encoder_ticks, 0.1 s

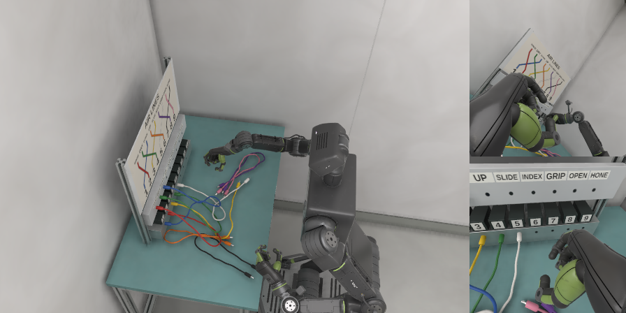R joints 20 37 -14 113 33 -73 64, 528 -235 127, 22 50 -84, 90 -44 -3, 17, tips 17 25 107, 17 69 108, 7 44 74, -10 40 66, -22 39 60. L joints -48 14 28 134 143 -62 -31, 209 181 249, 8 -99 9, -87 -11 -49, 17, tips 17 -25 106, 17 -69 108, 6 -44 75, -10 -40 66, -21 -39 59. Torso joints 455. Base. Camera 167 995 1746, 13 -63 -77, -98 -18 -2
2274,2472,1893,3333,2427,1217,2774,17,17,25,107,17,69,108,7,44,74,-10,40,66,-22,39,60,1499,2203,2372,3575,3671,1341,1701,17,17,-25,106,17,-69,108,6,-44,75,-10,-40,66,-21,-39,59,455,0,0,2048

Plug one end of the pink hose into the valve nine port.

2250,2465,1919,3315,2457,1131,2819,17,17,25,107,17,70,107,7,44,74,-10,40,66,-22,39,60,1499,2203,2371,3575,3671,1341,1701,17,17,-24,106,17,-69,108,6,-44,75,-10,-40,66,-21,-39,59,455,0,0,2048
